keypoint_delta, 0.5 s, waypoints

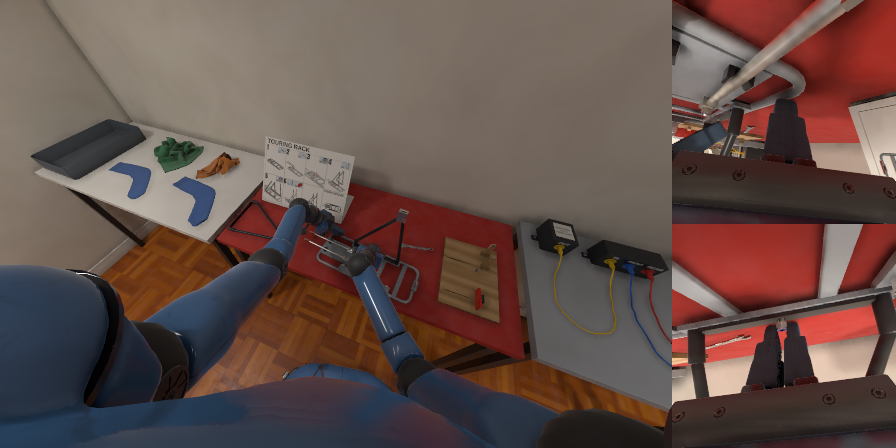R 161 767 474, 39 66 64, -85 0 52, 9. L 18 776 571, 70 71 2, -2 -1 100, 0. Base. Camera 805, 0 78 62, 100 0 0

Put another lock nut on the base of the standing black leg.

R476501523536501455560501457 L500506500498500505499500496 B500500500
